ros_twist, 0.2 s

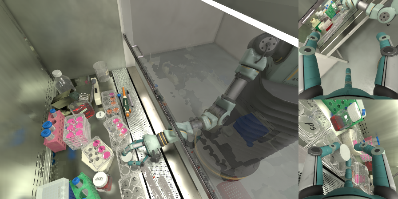R 632 -601 59, 66 -69 -31, -52 -71 48, 45, tips 0 -32 147, 22 13 144, -29 18 146. L 403 19 229, 34 -79 -50, -91 -41 2, 142, tips 0 82 147, 71 -41 147, -71 -41 147. Camera 792 -430 677, -60 -27 -76, -42 91 1

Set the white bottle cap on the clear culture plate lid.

right_twist: {linear: {x: -0.001, y: 0.000, z: -0.017}, angular: {x: 0.00, y: 0.00, z: 0.00}}
right_gripper: {position: 0.033}
right_thumb: {thumb_x: 0.000, thumb_y: -0.007, thumb_z: 0.000}
right_index: {index_x: 0.008, index_y: 0.001, index_z: 0.002}
right_middle: {middle_x: -0.005, middle_y: 0.007, middle_z: 0.000}
left_twist: {linear: {x: 0.000, y: 0.000, z: 0.000}, angular: {x: 0.00, y: 0.00, z: 0.00}}
left_gripper: {position: 0.142}
left_thumb: {thumb_x: 0.000, thumb_y: 0.000, thumb_z: 0.000}
left_index: {index_x: 0.000, index_y: 0.000, index_z: 0.000}
left_middle: {middle_x: 0.000, middle_y: 0.000, middle_z: 0.000}
